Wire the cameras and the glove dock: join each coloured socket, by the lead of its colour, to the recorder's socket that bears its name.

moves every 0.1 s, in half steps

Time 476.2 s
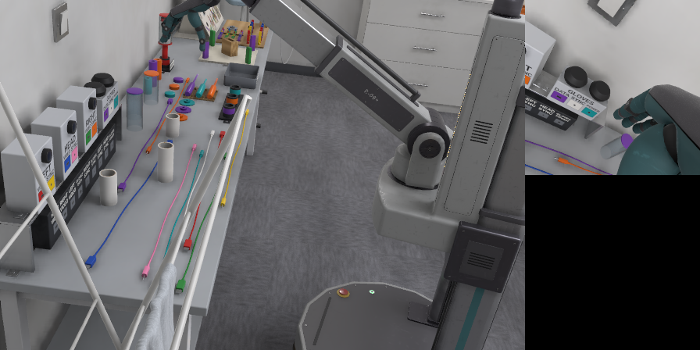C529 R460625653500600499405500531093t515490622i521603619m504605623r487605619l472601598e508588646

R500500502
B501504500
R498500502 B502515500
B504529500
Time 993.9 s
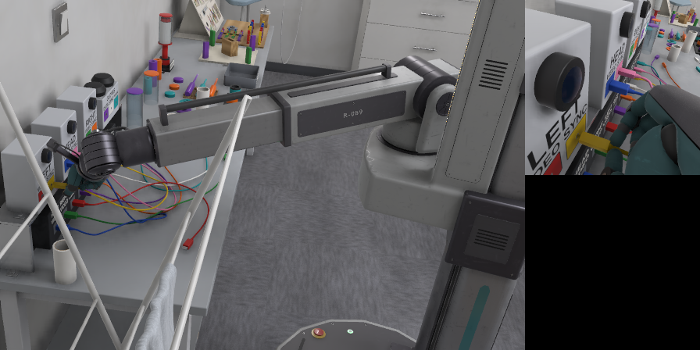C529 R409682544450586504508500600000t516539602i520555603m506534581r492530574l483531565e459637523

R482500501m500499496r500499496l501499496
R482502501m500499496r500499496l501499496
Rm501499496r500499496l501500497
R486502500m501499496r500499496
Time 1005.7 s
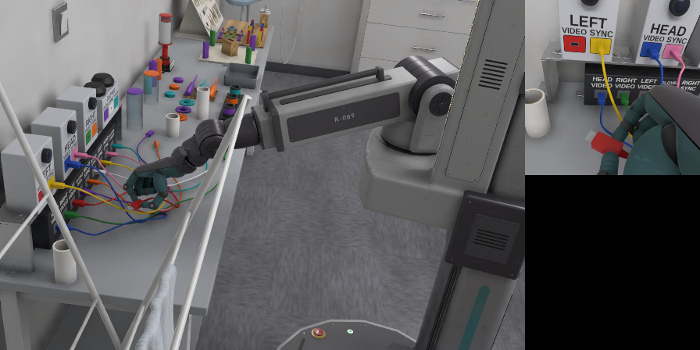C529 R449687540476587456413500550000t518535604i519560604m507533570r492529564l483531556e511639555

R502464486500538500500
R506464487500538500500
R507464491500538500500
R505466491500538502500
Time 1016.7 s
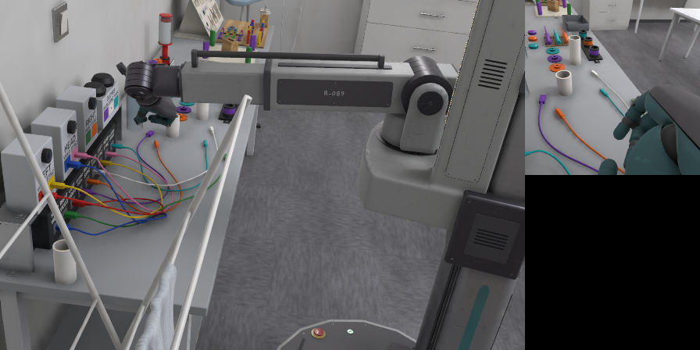C529 R443672626465587534574504567009t517528604i518568605m506536586r492531578l482532570e467627587

R534502604502522498500
R533502602504522497500
R533502602504522497500
R532504604504522499500
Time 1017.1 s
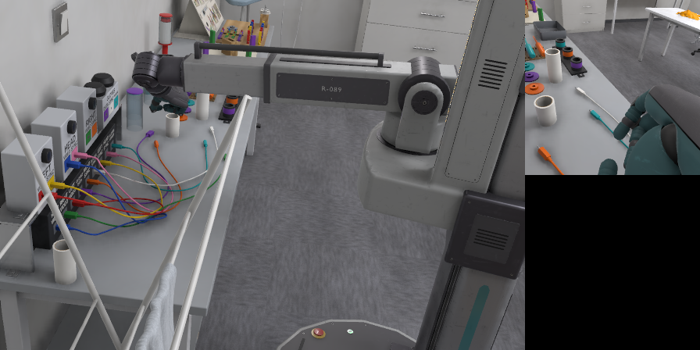C529 R450672646471587540583502556009t517528604i518568605m506536586r492531578l482532570e468628605

R529508603502522500500
R519526592502520498500
R505548578502516498500
R489566555502510500500
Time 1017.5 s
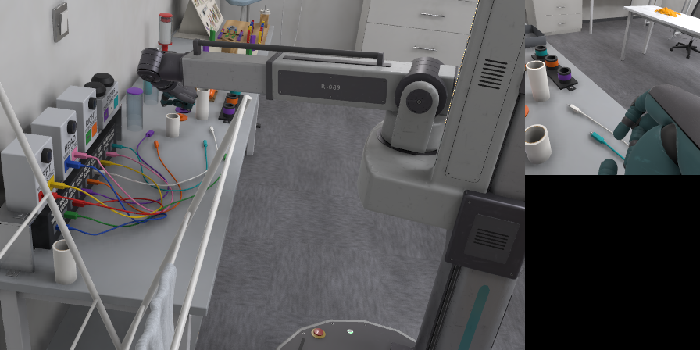C529 R455678668479587545591501542009t517528604i518568605m506536586r492531578l482532570e466633623

R477576530502506500500
R469580511
R466584504
R466584502
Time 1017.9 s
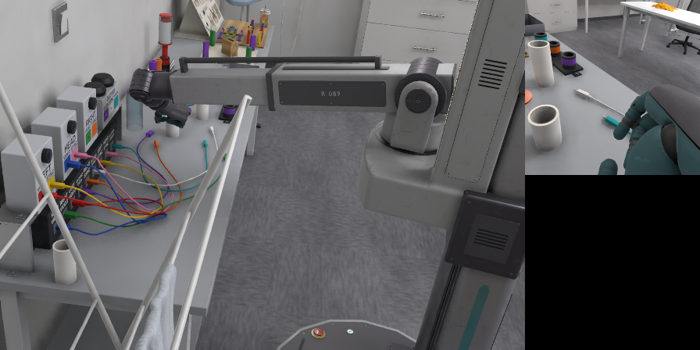C529 R450695672480586546592500539009t517528604i518568605m506536586r492531578l482532570e458648627

R466584502
R470574503
R476560504
R484538503
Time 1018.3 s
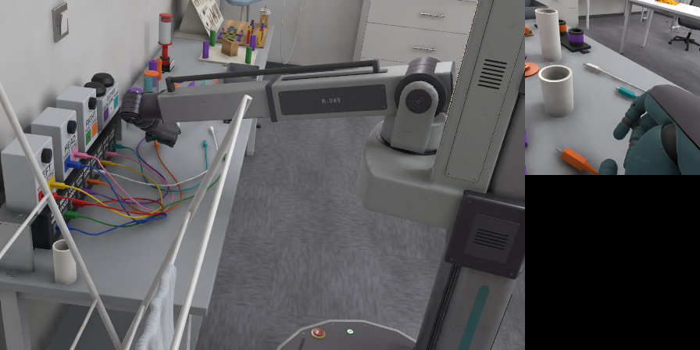C529 R443711673481586546592500539009t517528604i518568605m506536586r492531578l482532570e452663628

hold
hold
hold
R500500502
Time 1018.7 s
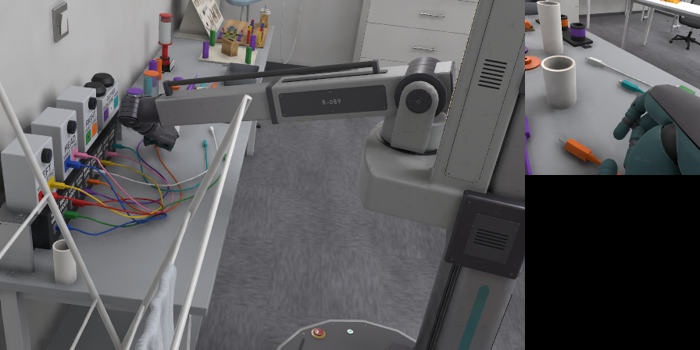C529 R442713673480587546592500539009t517528604i518568605m506536586r492531578l482532570e451664628

R499502504t500502500i500498499
R492506515i501497499
R487512529500498500500t501508497i501491496m500499497r500499496l501500498
R486516535t501500500i500499500m500501500r499500500l500500501
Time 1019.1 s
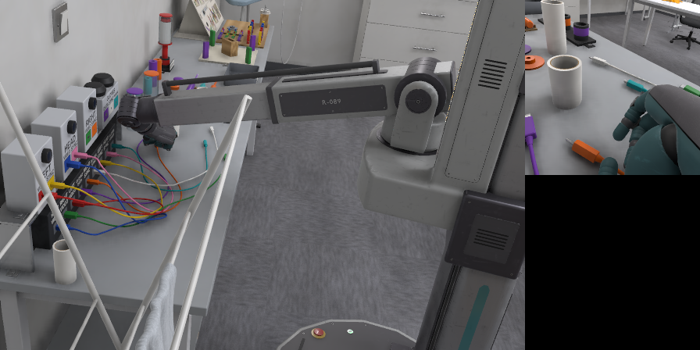C529 R441714676480587546592500540005t517531603i518564604m506536586r492531578l482532570e450666631

R487518531500498500500t501506498i501494498m500500498r500499498l501500499
R491518522500498500500t500497502i499503502m500501502r500500501l500501502
R496520513
R499520506
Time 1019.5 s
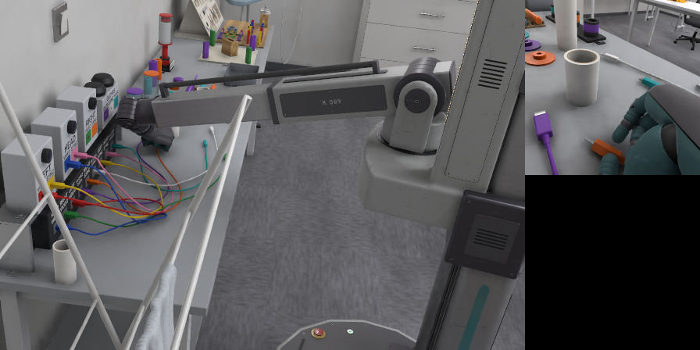C529 R439718681480587546591500541004t518531604i518563605m506536586r491531578l482532570e448669635

R499518504
Ri500501500
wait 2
Rt500502500i500499500
Rt499505500i500496500
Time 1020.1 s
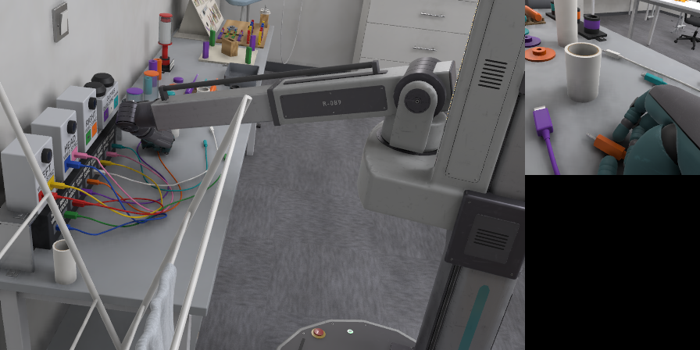C529 R439720681480587546591500541005t518531604i518564604m506537587r491531578l482533570e448671636

hold
Ri500496500
Rt500502500i501496499
Rt500498500i500499500
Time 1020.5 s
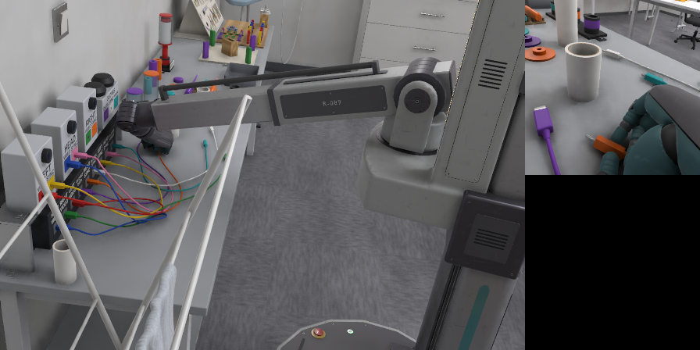C529 R439720681480587546591500541000t518534604i519560604m506536587r491531578l482533570e447671636

Rt500504497i501494496m500499498r500499497l501499499
Rt500511494i502489493m500498496r500499496l501499496
Rt501515493i503486491m500498496r500499496l502499496
Rt501511495i502489494m500498496r500499496l502500496
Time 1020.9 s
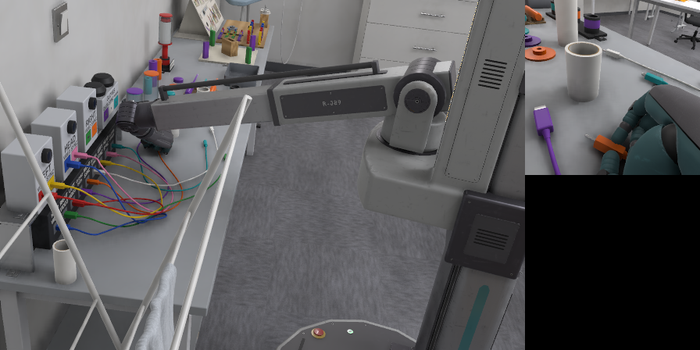C529 R439720681480587546591500541000t518536603i519557602m506535583r492530575l483531566e447671636

Rt501512494i502489494m500498496r500499496l502500496
Rt501514492i501488493m500499496r500499496l501499496
Rt501515490i500487491m500499496r500499496l501499496
R500502502m500499496r500499496l501499496
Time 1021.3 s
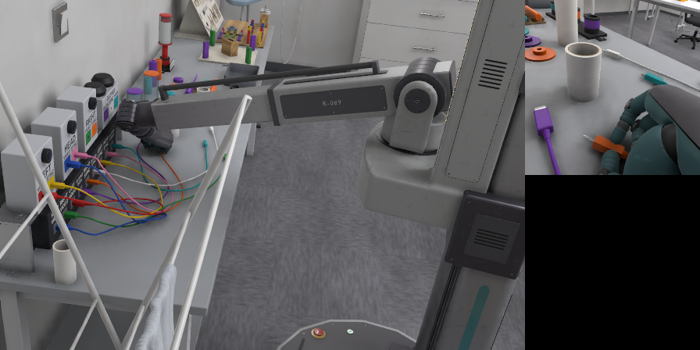C529 R439720681479587546591500541000t518537604i520557603m506533578r492529571l484531561e447671636

R500494502m501499496r500499496
R500484502i502486491m501499496r500499496l500500497
R498476500t502512492i502488493m500499496r500499496
R500478500t501507495i501492496m500499496r500500496
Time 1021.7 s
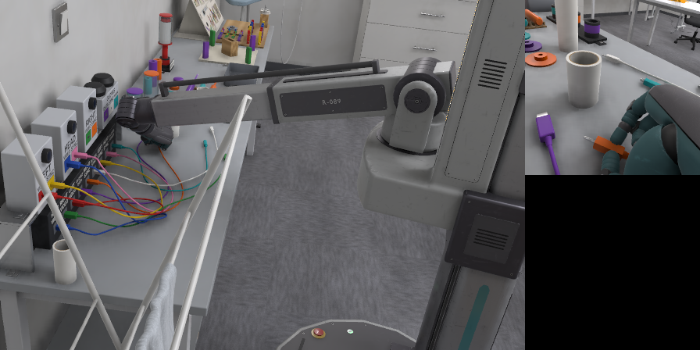C529 R439716681479587546591500541000t517537604i520557603m507532573r492528567l483530558e448668636

R500488500t501505496i501494497m500500497l500501499
R500496502m500501498
Rm500501498r500501498
Rr500501498
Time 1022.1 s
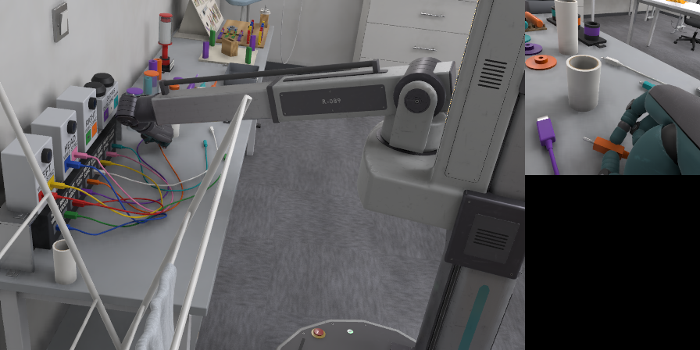C529 R439716681480587546591500541000t517536604i520558603m507532570r492528565l483531556e448667636

R502496498500498500500
R509486490500496500500
R515476481500492500500
R520466474500490500500
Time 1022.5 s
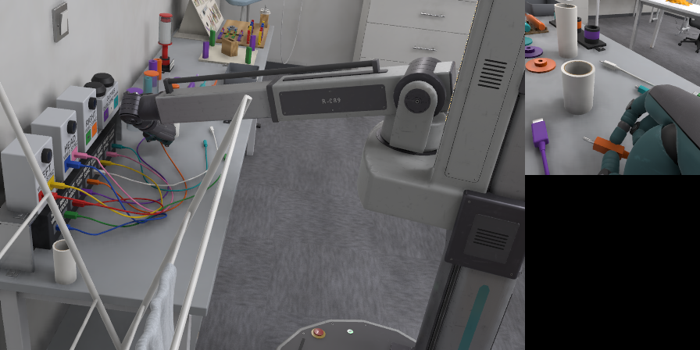C529 R441712678478587545590500545000t517536604i520558603m507532570r492529564l483531556e451664633

R523462470500486500500
R526464463500482500500
R531466454500480500500
R532468448500476500500
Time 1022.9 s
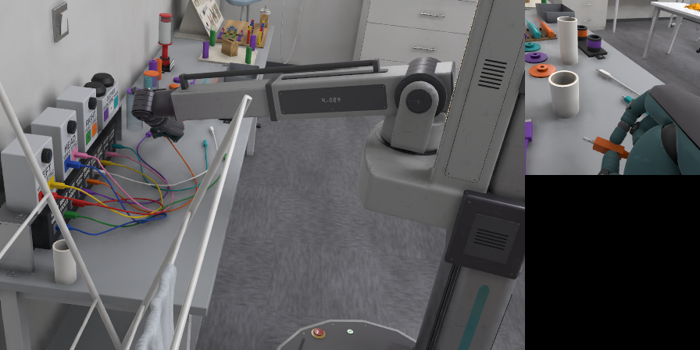C529 R446705671473586542584500555000t517536604i520558603m507532570r492529564l483531556e461657624

R532474450500474500500
R526480459500478500500
R517486471500484500500
R510492484
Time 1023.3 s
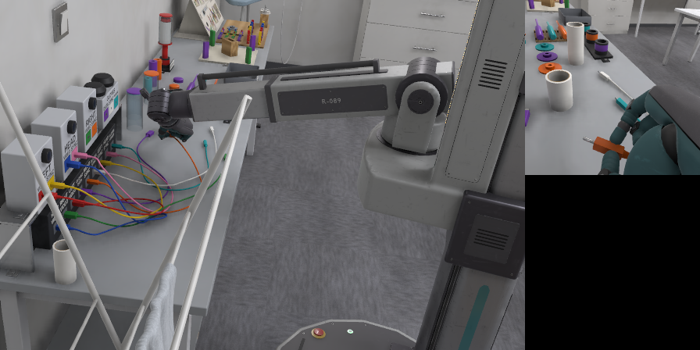C529 R452700661466586537573500568000t517536604i520558603m507532570r492529564l483531556e473653615

hold
hold
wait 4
R500502500
hold
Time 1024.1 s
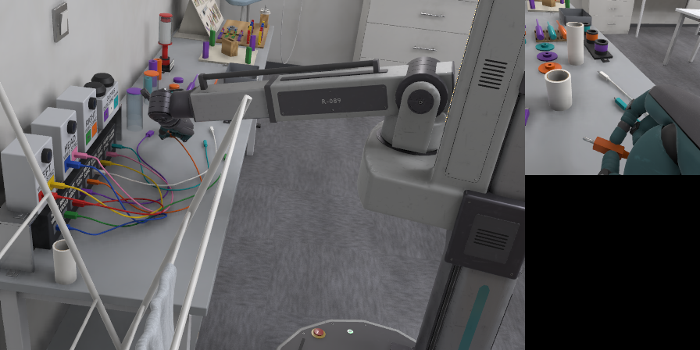C529 R452700661466586537574500568000t517536604i520558603m507532570r492529564l483531556e474652614

hold
R498498498500498500500
R496486487500492498500
R493468469500484498500
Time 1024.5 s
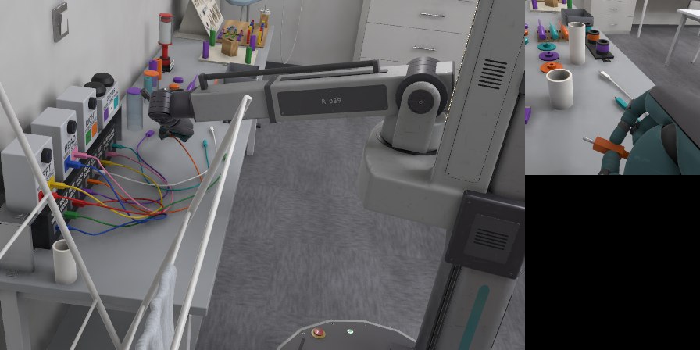C529 R451699659465587536572500569000t517536604i520558603m507532570r492529564l483531556e474651613

R487448447498474500500
R483436432498464500500
R481432424500460500500t500506495i501492495
R477434423500462500500t500508495i501490494
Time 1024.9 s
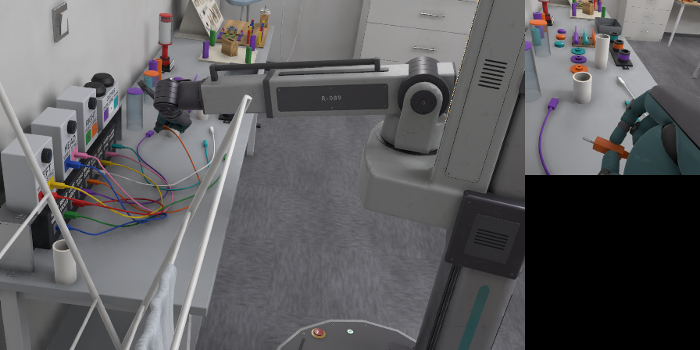C529 R448688647459587528557500582000t517536604i520557603m507532570r492529564l483531556e481640602

R466440420500462500500t500509493i501489492
R457446422500460500500t501511492i501488491
R446456422498462500500t502513491i502487491
R439468425498464498500t502514490i501487491
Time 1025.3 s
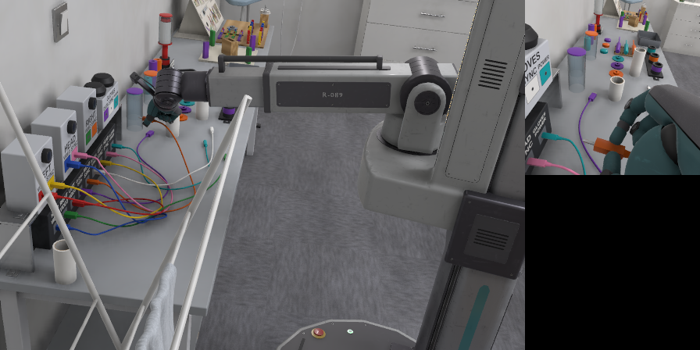C529 R441676630453587516531499595000t516537604i521556602m507532570r492529564l483531556e483630590

R435486438500470498500t503514490
R434504458500478500500
R438524480498486500500
R442536495
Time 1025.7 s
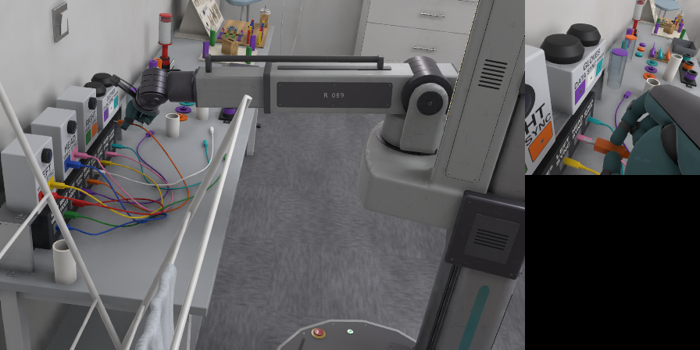C529 R425675617452588506511500599000t516537604i520556602m507532570r492529564l483531556e474630585

R450538502
R460532505
R476518504t503512491i502488493r500500498
R492506503t502508494i501492496l501500500
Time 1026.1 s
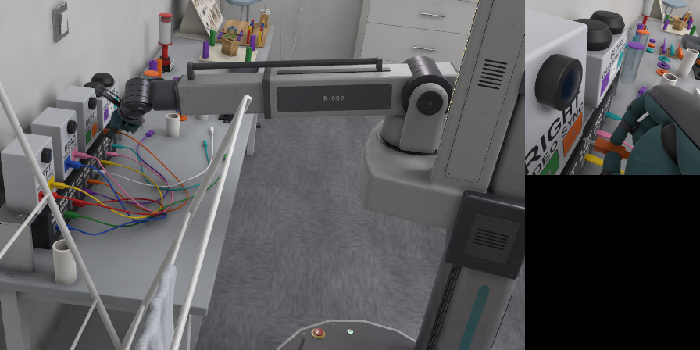C529 R417681617452588505511500599000t516537604i520556602m507532570r492529564l483531556e466636585

Rt501505496i500495498
Rt501505495i501494497
hold
Rl500500501
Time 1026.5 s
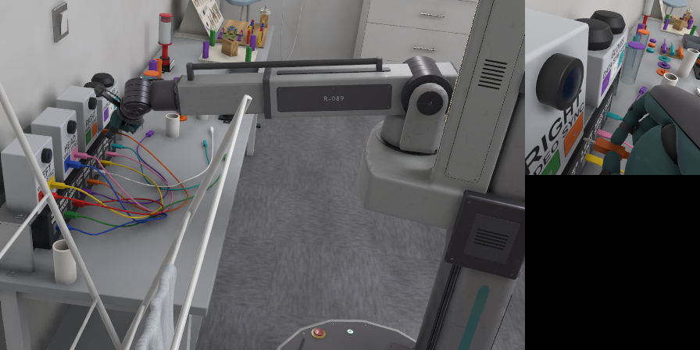C529 R417681617452588505511500599000t516537604i519557603m507532570r492529563l483531556e466636585

R496500503
R489498506500500498500
R485498507
R488498504
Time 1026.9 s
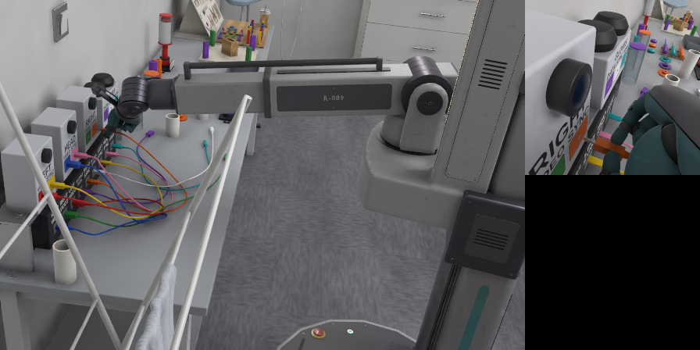C529 R415681618453588505511500599000t516537604i519557603m507532570r492529563l483531556e464635586

R490498502
R492500501
R494500503
R496500503
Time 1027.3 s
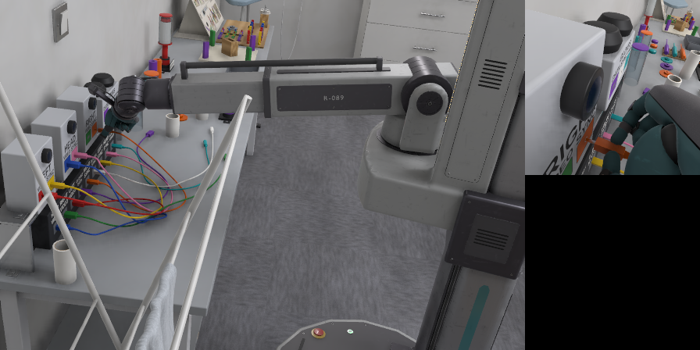C529 R413681618453588505511500599000t516537604i519557603m507532570r492529563l483531556e462635586

hold
hold
hold
hold
hold
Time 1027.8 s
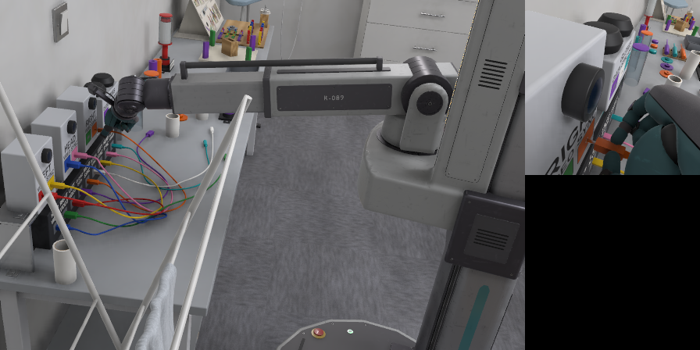C529 R413681618453588505511500599000t516537604i519558603m507532570r492529563l483531556e462635586

R496500503500502500500
R492500501
R488500502i502492495
R488500502t501507494i502490494
